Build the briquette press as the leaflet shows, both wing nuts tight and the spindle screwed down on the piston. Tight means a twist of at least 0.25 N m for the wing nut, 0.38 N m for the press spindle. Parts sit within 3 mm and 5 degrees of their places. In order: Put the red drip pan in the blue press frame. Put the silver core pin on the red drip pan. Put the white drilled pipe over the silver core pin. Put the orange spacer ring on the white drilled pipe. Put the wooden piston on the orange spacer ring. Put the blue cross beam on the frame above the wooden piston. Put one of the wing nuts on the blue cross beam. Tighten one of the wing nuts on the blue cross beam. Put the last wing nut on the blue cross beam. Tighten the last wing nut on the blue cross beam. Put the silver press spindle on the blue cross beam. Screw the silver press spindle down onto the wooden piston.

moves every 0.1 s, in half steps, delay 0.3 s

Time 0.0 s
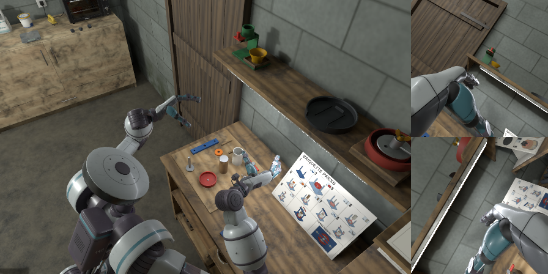C547 R557727431512503599598514488119t521486652i530630654m506630655e550799300 L484715489594526478471531410119t521513652i530370654m506370654e394807532

hold
R500488496502500501500
R500472489506502500500
R498446482511504500500
R497426475515506499500
R492408471519504501500
R484402468523504500500
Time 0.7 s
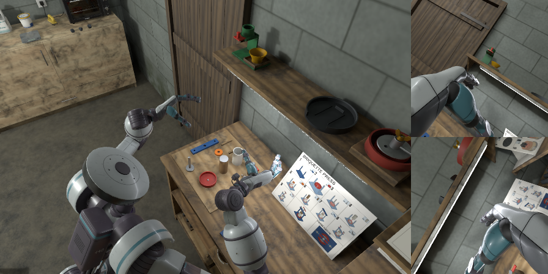C547 R557724430513501599598514487119t521486652i530630654m506630655e550799301 L484715489594526478471531410119t521513652i530370654m506370654e394807532

R476398467525502501500
R471400470525500501500
R464402471525496503500
R456406475526494504500
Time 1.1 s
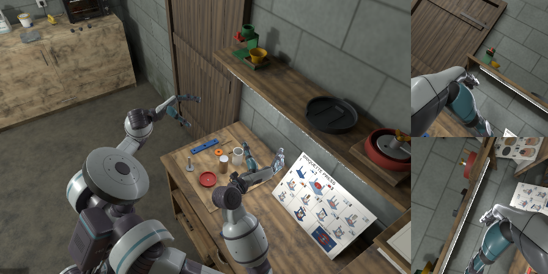C547 R555705424516487598598517486119t521486652i530630654m506630655e554794307 L484715489594526478471531410119t521513652i530370654m506370654e394807532

R447408476526492504500
R442412478525490501500e518458565
R437416480523488500500e517458567
R432420482523484502500
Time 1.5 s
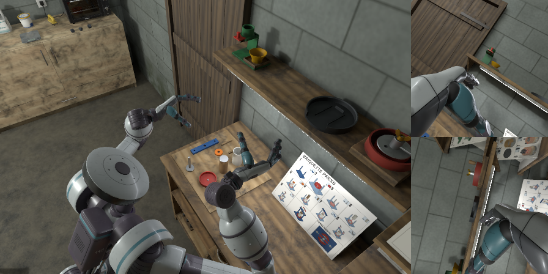C547 R547684418514471595597521492119t521486652i530630654m506630655e558786316 L484715489594526478471531410119t521513652i530370654m506370654e394807532

R425424484521482502500
R420426486521482502500
R414432489519482501500
R412438490517480500500
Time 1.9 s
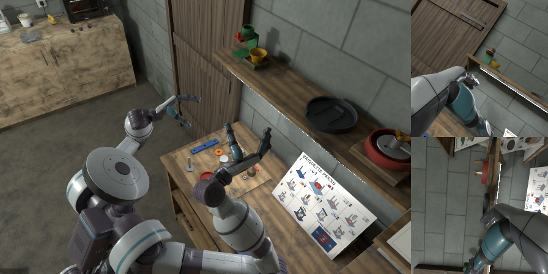C547 R534667414506456590597523505119t521486652i530630654m506630655e562777329 L484715489594526478471531410119t521513652i530370654m506370654e394807532

R409444491515480499500e500438568
R407448490514478497500e492436570
R402452493512478496500
R401456494510478497500
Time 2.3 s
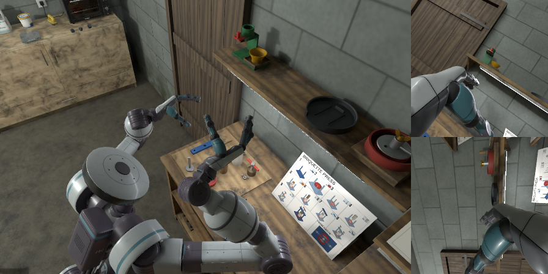C547 R516653411496446584595522520119t521486652i530630654m506630655e563764342 L484715489594526478471531410119t521513652i530370654m506370654e394807532

R398458493510478497500
R396464492508478495500
R396472492507478494500e477432555
R396476492505478493500e471430559
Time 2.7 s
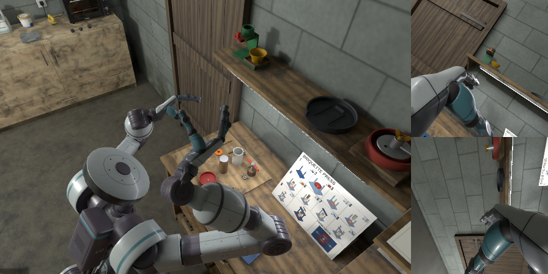C547 R498644409484440578592519533119t521486652i530630654m506630655e561750355 L484715489594526478471531410119t521513652i530370654m506370654e394807532

R394480492505478493500
R392484491503478493500
R392488491503480493500
R392492491501480492500
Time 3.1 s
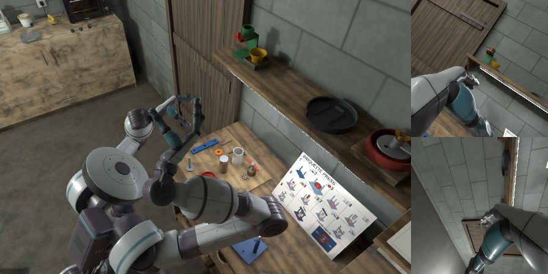C547 R473637407470437571586514549119t521486652i530630654m506630655e556735366 L484715489594526478471531410119t521513652i530370654m506370654e394806532

R394498492501480492500e459436546
R399502489499480491500e456440543
R414504490499484491500e459448534
R433504491498488493500e467458524
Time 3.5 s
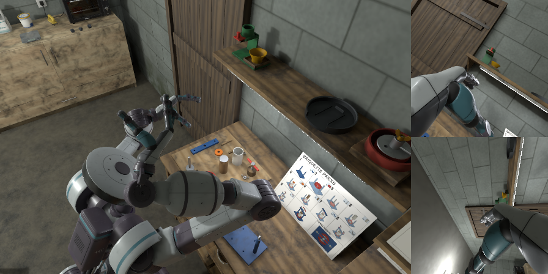C547 R451635405457438565579509561119t521486652i530630654m506630655e549720375 L484715489594526478471531410119t521513652i530370654m506370654e393807532

R459504495
hold
hold
hold
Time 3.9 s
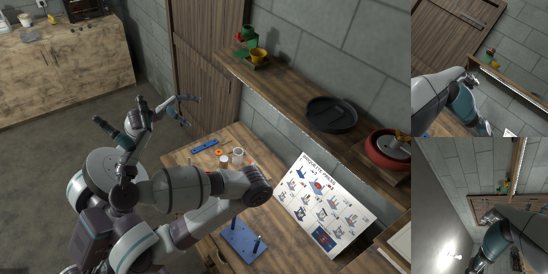C547 R434636403448440561573506568119t521486652i530630654m506630655e541709382 L484715489594525478471531410119t521513652i530370654m506370654e394807532

hold
hold
R498494499e504496489 L498494499e506498496
R497486497e507486475 L498484499e512492492
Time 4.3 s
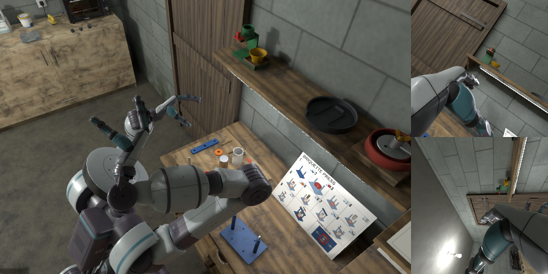C547 R433636403448440561573506568119t521486652i530630654m506630655e539707383 L484715489594526478471531410119t521513652i530370654m506370654e394807532

R498474495501500498500e508476467 L499472497e515484489
R498466495e508470467 L499464497e513476488
R497458497e506464468 L499456497e513468488
R498450499e503460469 L500450500e515460489
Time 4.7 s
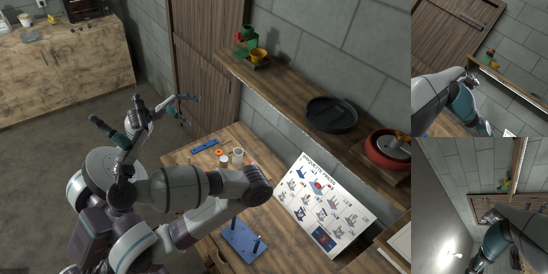C547 R433634403448440561573506568119t521486652i530630654m506630655e540706381 L484713489594526478471531410119t521513652i530370654m506370654e395806531

R498442499e500456472 L500442500e519452490
R500448500e500458477 L500446500e512456492
R501452498e502460479 L500450500501500498500e507458492
R500458500e502466484 L500458500e504464491
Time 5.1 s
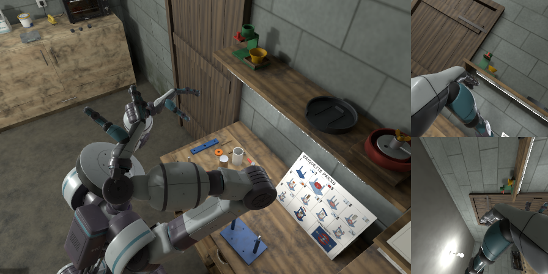C547 R432625402447441560573505568119t521486652i530630654m506630655e541699374 L484703489594525478471531410119t521513652i530370654m506370654e398799529

R498460499e501466485 L500460500e505464493
R498464499e501468487 L500464500e503466493
R500464500500500500500e501468487 L500462500e503466493
R500462500e502466488 L498460499e504464491
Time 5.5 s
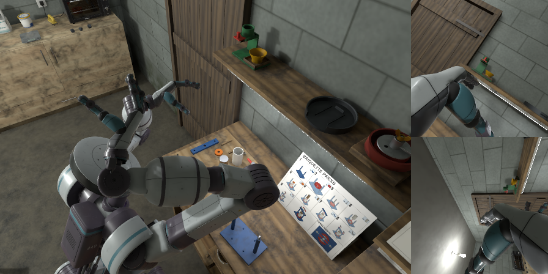C547 R432616402447441561573505569119t521486652i530630654m506630655e541691370 L484694489594525478471532410119t521513652i530370654m506370654e400791527

R498456499e501462487 L498454499e505458491
R499458497e501462487 L500458500e501462492
R499456497e499462487 L500456500e501460492
R498458499e499462487 L498456499e502460490
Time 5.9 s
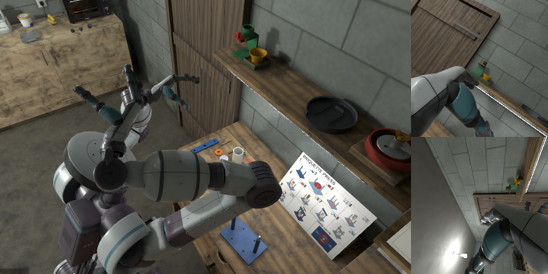C547 R432609402447441560573505569119t521486652i530630654m506630655e541684368 L484686489594525478471532410119t521513652i530370654m506370654e401784526

R498458499e499462487 L498456499e502460490
R499456497501500498500e499462485 L498454499e502460490
R499456497e499462485 L500454500e498460489
R499452497e498458482 L499450497e498456489
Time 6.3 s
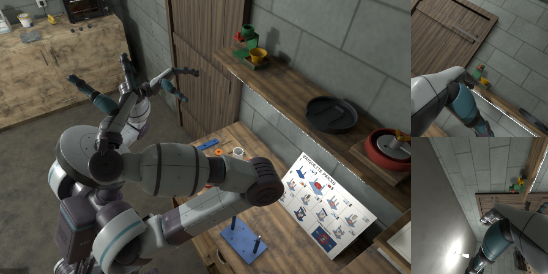C547 R432599402447441560572505569119t521486652i530630654m506630655e541676365 L483676489594525478471532410119t521513652i530370654m506370654e401776524

R498454499e498458482 L499454497e496458488
R498454499e496460481 L498452499e495458485
R496454499e496460481 L500454500e492460482
R498452499e495460479 L500452500503500499500e491460479
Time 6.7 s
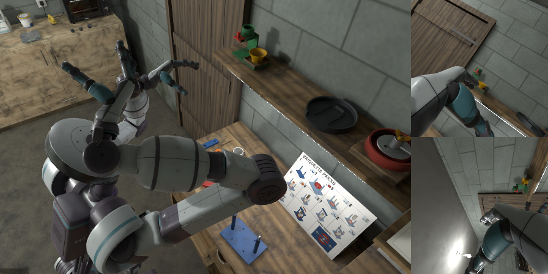C547 R432591401446441560572504569119t521486652i530630654m506630655e540668362 L483668488594525478471532410119t521513652i530370654m506370654e401767522

R500454500e496464477 L500454500e491462479
R502458501e496470477 L500458500e491464477
R502460501e495474479 L500462500e492466476
R505464504e495480479 L502468501497498501500e489472472
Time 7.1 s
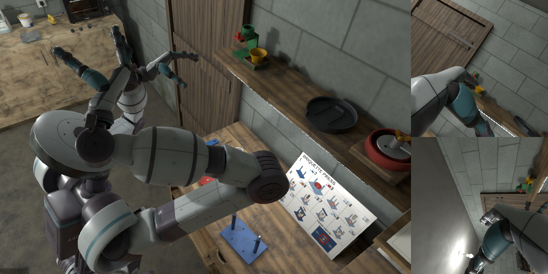C547 R431581401446441560572504569119t521486652i530630654m506630655e540660358 L483658488594525478471532410119t521513652i530370654m506370654e400759519

R507474505499500502500e497490475 L505478504e481482467
R510484508e499498480 L505490504e486492469
R512496509 L507504505499500502500e497506480
R509504510497502501500 L507510505e507510492
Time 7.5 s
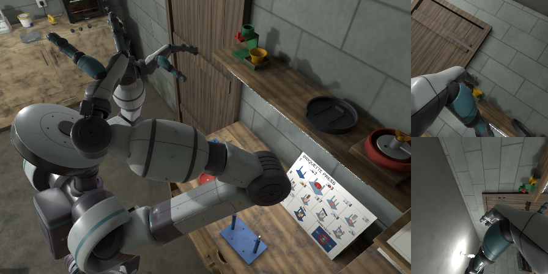C547 R431573401446441560572504569119t521486652i530630654m506630655e539655354 L483650488594525478471532410119t521513652i530370654m506370654e398753514

R503498503
R496494499500500500500 L497492501
L494496498500500500500
hold
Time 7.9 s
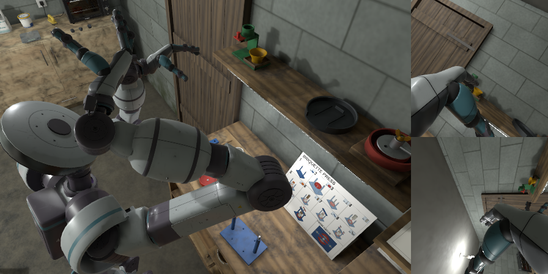C547 R434572403447441561573506569119t521486652i530630654m506630655e540657352 L485651489594526478471531410119t521513652i530370654m506370654e396753509

B499499498
B494494490
B487486478
B480478465
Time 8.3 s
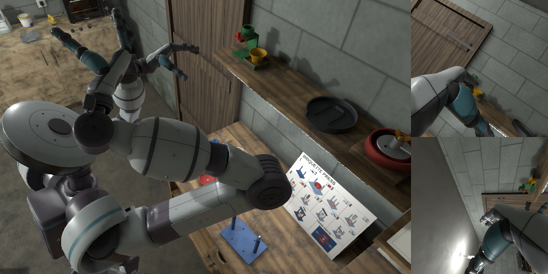C547 R433571403447441561572506569119t521486652i530630654m506630655e539656352 L484650489594526478471531410119t521514652i530370654m506370654e397753510

B474472455
B470469449
B468468448
B470469450
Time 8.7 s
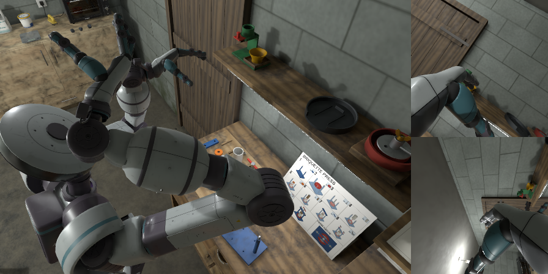C547 R435571398450441564576506565119t521486652i530630654m506630655e538656338 L490651481593525473466530411119t521513652i530370654m506370654e404753503

B475474457
R496500511 B481480467
B489488480
hold
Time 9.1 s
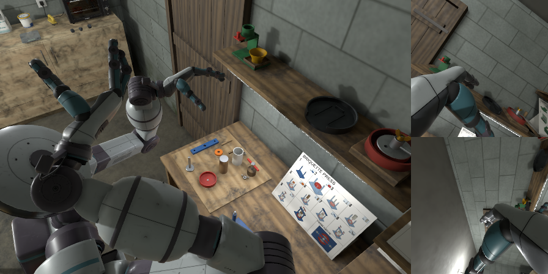C547 R438571368460440570584505553119t521486652i530630654m506630655e532656299 L505650443588526460454531417119t521514652i530370654m506370654e423753481

hold
hold
hold
L498496496
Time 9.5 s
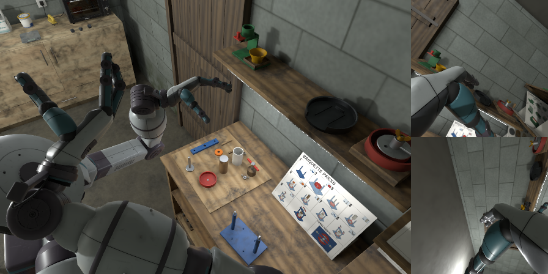C547 R438571356465440572588505548119t521486652i530630654m506630655e527656281 L509649427585526455448531420119t521514652i530370654m506370654e430753471

hold
hold
hold
hold
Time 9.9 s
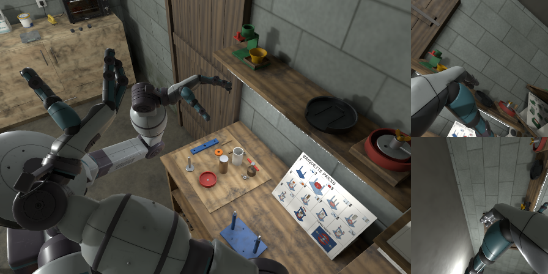C547 R438571360464441572588506548119t521486652i530630654m506630655e527656282 L510650430585525455448531420119t521514652i530370654m506370654e430753472

hold
L513510491504500504500
L527520475507498511500
L545538458514498518500
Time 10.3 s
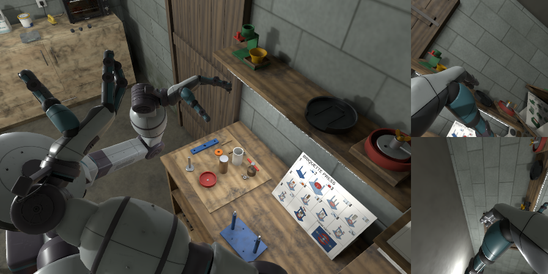C547 R438571359464441572588506548119t521486652i530630654m506630655e527656282 L510650429585526455448531420119t521514652i530370654m506370654e430753471

L555550452518496522500
L559566452522496524500
L559572456525494527500
L552580461527494527500
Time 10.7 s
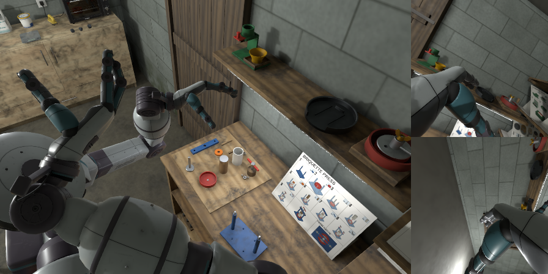C547 R438571359464441572588505548119t521486652i530630654m506630655e527655282 L516656424583536458446532422119t521514652i530370654m506370654e432750471

L546580467527494527500
L539588478525492527500e504488504
L533592489528492525500
L528596503528492525500
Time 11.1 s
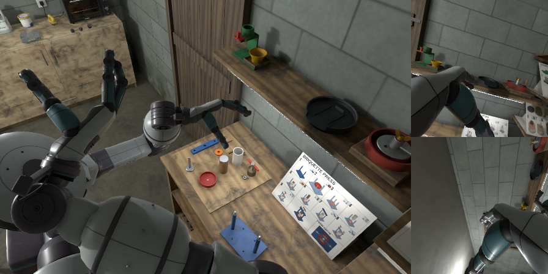C547 R438571359464441572588506548119t521486652i530630654m506630655e527656282 L527672416576556469444535425119t521514652i530370654m506370654e437747470

L521600514528494525500
L513600526524494525500e474506517
L504600535522494524500e465508522
L498598542520494524500e459510524
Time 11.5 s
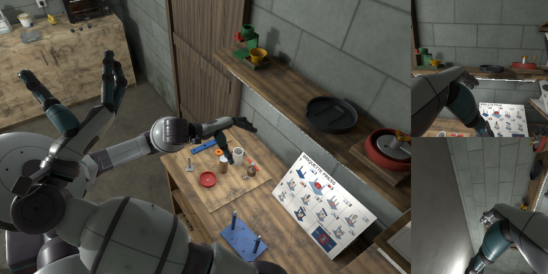C547 R438571359464441572588506548119t521486652i530630654m506630655e527656282 L533691415566574485441538429119t521514652i530370654m506370654e437746470

L491596547516494524500e453514523
R500500500 L484592553512494521500
L480590556510494521500
L476588560506494521500
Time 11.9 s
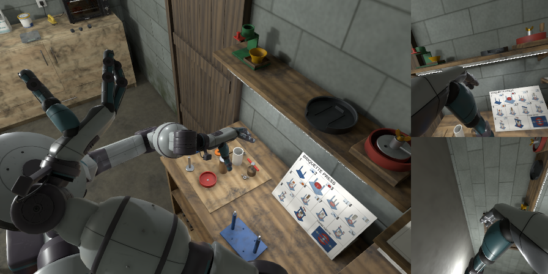C547 R438571359464441572588506548119t521486652i530630654m506630655e527655282 L533712423553585500438539432119t521514652i530370654m506370654e430748474

L472586559504494521500e437516526
L466586559500494518500e433516525
L461584560498494518500e431516523
L459584562494492517500e432520519
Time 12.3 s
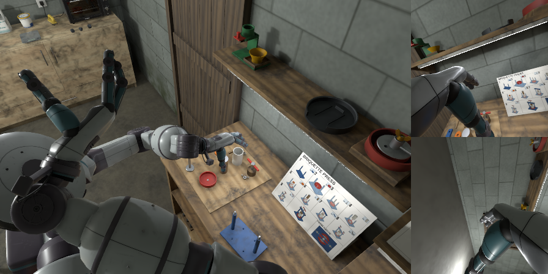C547 R438571359464441572588506548119t521486652i530630654m506630655e527656282 L528731435540591507435533432119t521514652i530370654m506370654e419752479

L459580562492490517500e432516515
L457582560490486517500e434516511
L458584558488484515500e439516510
L458588554488480515500e443518506
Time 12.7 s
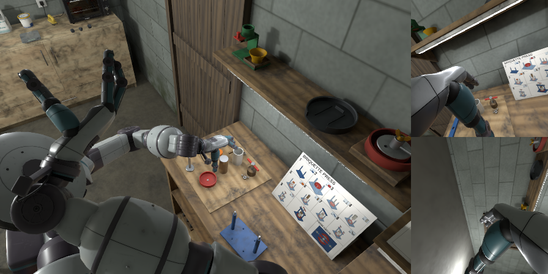C547 R438571359464441572588505548119t521486652i530630654m506630655e527656282 L520748447528596506435524428119t521514652i530370654m506370654e405755483

L460590554488476515500
L464586553490472515500
L467594549490470517500
L473600543494468515500
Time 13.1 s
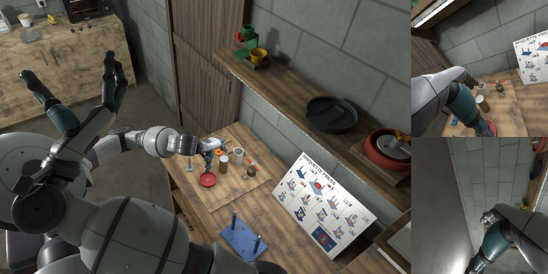C547 R438571359465441572588506548119t521486652i530630654m506630655e527656282 L512764457519598502441513420119t521514652i530370654m506370654e392759485

L480602538499468514500e492526485
L483606528501470514500e498528482
L488606523503472512500e502530478
L493606513503480508500
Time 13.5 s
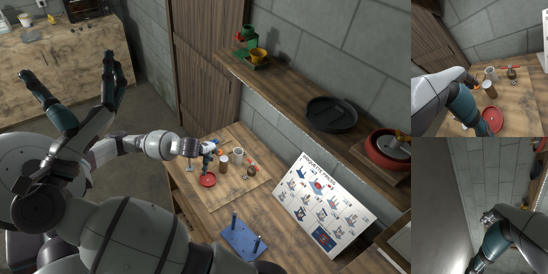C547 R438571359464441572588506548119t521486652i530630654m506630655e527656282 L504785468508600497460501408119t521514652i530370654m506370654e386764483

L495600508504488504500
L498578502504496502500
L500556500
L500528500
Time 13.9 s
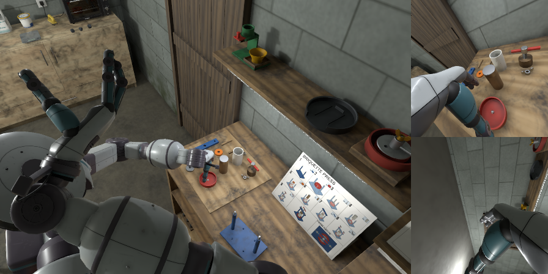C547 R438571359464441572588506548119t521486652i530630654m506630655e527656282 L502804472501600499475499403119t521514652i530370654m506370654e385770479

L500514498
L500504498
hold
hold
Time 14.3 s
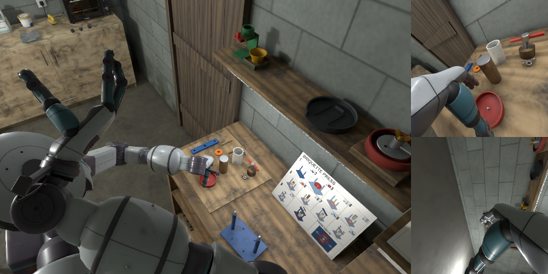C547 R438571359464441572588506548119t521486652i530630654m506630655e527656282 L501816473500600500477500403119t521514652i530370654m506370654e384775476

hold
L500510500t500499500i500501500m500502500
L502522500t500495501i500505501m500505500e498502500
L500530498t500492501i500508501m500508500
L502528500t500490501i500509501m500510500
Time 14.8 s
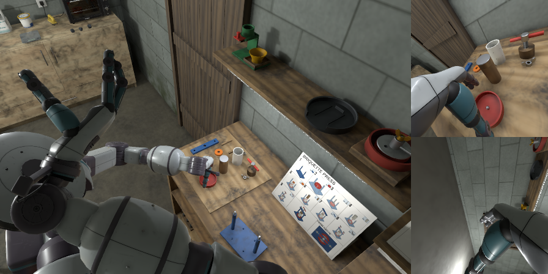C547 R438571359464441572588506548119t521486652i530630654m506630655e527656282 L501817472500600500477500403119t521514652i530370654m506370654e384775476

R500500500 L502528500t500490500i500510500m500511500
L500528500t500490500i500510500m500511500
L498518500t500498501i500499500m500499500
Lt500490501i500504501m500501500
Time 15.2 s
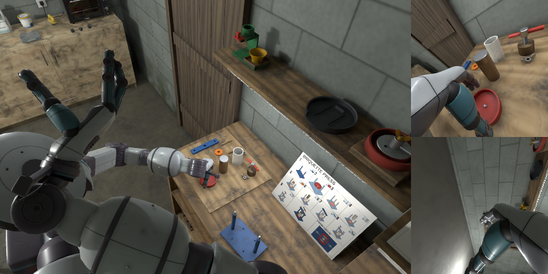C547 R438571359464441572588506548119t521486652i530630654m506630655e527656282 L501822472500600500477500403106t522505653i530379655m506378654e383776475

Lt500480501i500512501m500504500
Lt501476500i500516501m500508500
hold
Lt501477500i499517501m500507500
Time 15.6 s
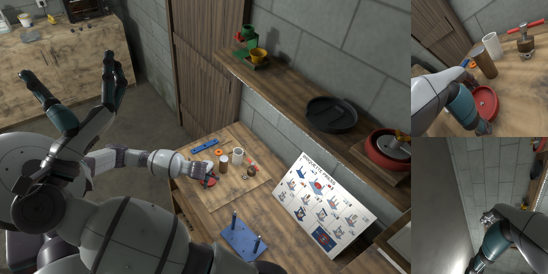C547 R438571359464441572588506548119t521486652i530630654m506630655e527656282 L501825472500600500477500403095t522499654i530384655m506384654e383777474

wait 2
L502482500
L503460494
L513438473500504500500e523486507
L523428450500510500500e540486504
L536424429500518500500e551488497
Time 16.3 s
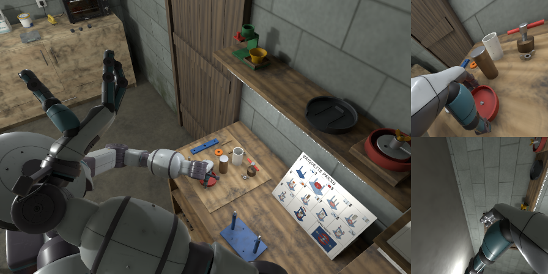C547 R438571359464441572588506548119t521486652i530630654m506630655e527656282 L501825472500600500477500403091t521497654i530384655m506386655e383777474

L541428418500526502500e555492494
L543430412500530502500e557490492
L541432414500530500500e559488492
L541430414498530500500e560486488
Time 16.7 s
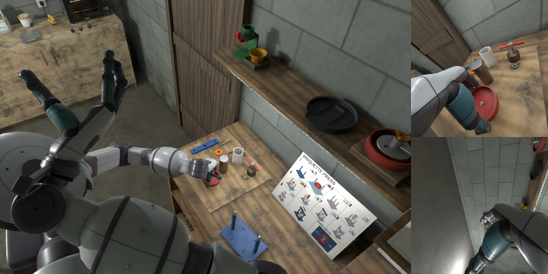C547 R438571359464441572588506548119t521486652i530630654m506630655e527656282 L506809462500600500469500405091t521497654i530384655m506386655e389775475

L541432414498530500500e562486486
L541432414498530500500e566484485
L541434414500532500500e568482483
L541432414500532500500e568480481
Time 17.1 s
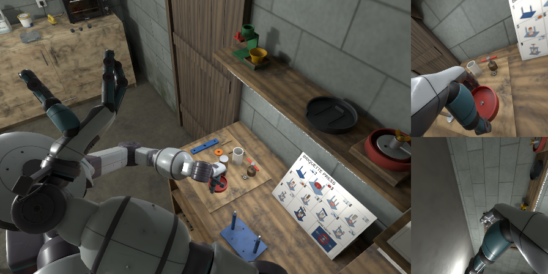C547 R438571359464441572588506548119t521486652i530630654m506630655e527656282 L515796444500600500449500414091t521497654i530384655m506386655e401772473

L543430414498530500500e571476477
L541432414498530500500e571476473
L542434412498530500500e571474471
L544436410500532500500e572474469
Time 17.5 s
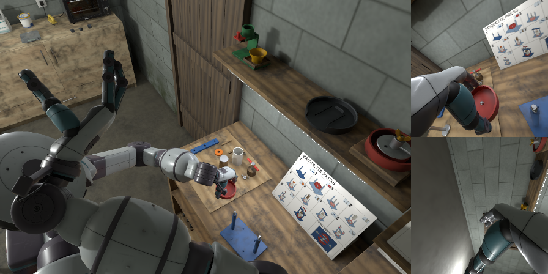C547 R438571359464441572588505548119t521486652i530630654m506630655e527656282 L524782427500600501432501427091t521497654i530384655m506386655e415769470

L544442408500532500500e572472465
L546448406498530500500e571474459
L546462404498526500500t502477500e567478455
L544494408498522498500
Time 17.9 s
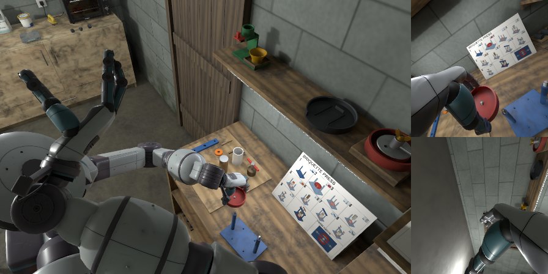C547 R438571359464441572588505548119t521486652i530630654m506630655e527656282 L532769409500600501418500443091t521497654i530384655m506386655e430763464

L539536420498514498500
L523576450498508498500
L510602479e475544487
L500616500e458548500
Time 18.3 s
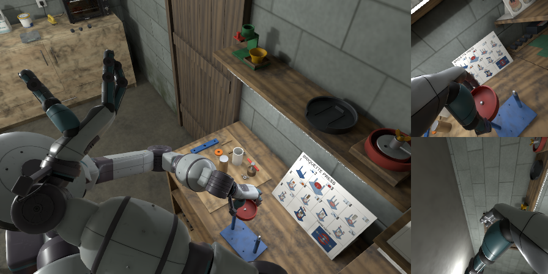C547 R438571359464441572588506548119t521486652i530630654m506630655e527656282 L541764392500600500410500457091t522497654i530384655m506386655e443759455

L498618504e456548499
L498620504e456548497
L498620502e458546494
L500614500e463542492
